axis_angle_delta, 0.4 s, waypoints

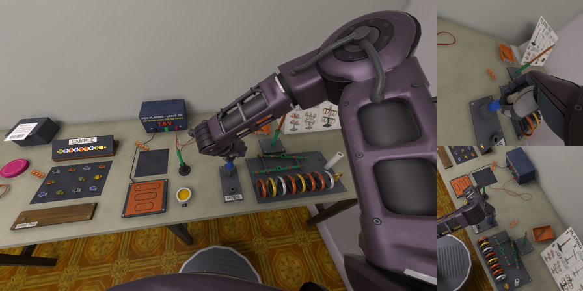R 437 9 127, -1 0 -100, 79 -61 -1, 21, tips 13 23 104, 20 56 105, 5 57 105, -8 34 53, -17 33 48. Base. Head 7 51. Camera 127 10 562, 63 8 -78, 13 -99 0

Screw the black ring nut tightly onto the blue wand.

position: 0.1 0.0 0.0; rotation: -0.01 0.00 -1.00 47.7; gripper: 0.6; thumb: 0.0 1.3 -0.3; index: -0.1 -0.7 -0.2; middle: 0.0 -0.9 -0.3; ring: 0.0 0.0 -0.3; little: 0.0 0.0 -0.3
base: 0.0 0.0 0.0
